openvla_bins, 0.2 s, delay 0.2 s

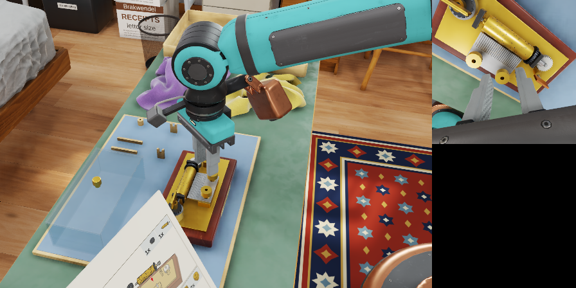R -18 34 821, 1 75 66, -57 -54 62, 30. Camera 662, 2 -76 -65

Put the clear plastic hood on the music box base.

117 127 124 135 112 106 69
